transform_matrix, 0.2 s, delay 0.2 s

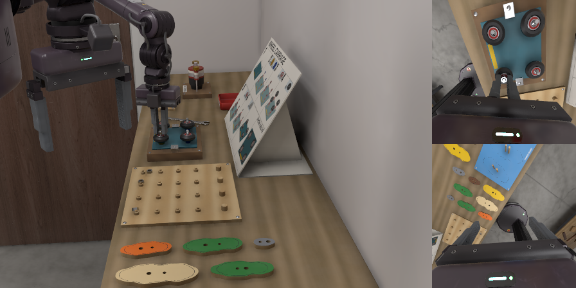R 373 -261 312, 0 0 -100, -74 -68 0, 110. L 369 368 66, 0 0 -100, 98 -19 0, 13. Base. Camera 589 -913 571, -5 92 -39, 100 4 -2
right matrix: 0.677 -0.736 -0.001 0.373 -0.736 -0.677 -0.004 -0.261 0.002 0.004 -1.000 0.312; gripper: 0.110
left matrix: 0.192 0.981 -0.004 0.369 0.981 -0.192 0.000 0.368 -0.001 -0.004 -1.000 0.066; gripper: 0.013
base: 0.000 0.000 0.000

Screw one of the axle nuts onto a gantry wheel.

right matrix: 0.677 -0.736 -0.002 0.373 -0.736 -0.677 -0.004 -0.261 0.002 0.004 -1.000 0.312
left matrix: 0.871 0.491 0.000 0.369 0.491 -0.871 0.000 0.369 -0.001 0.000 -1.000 0.066; gripper: 0.010
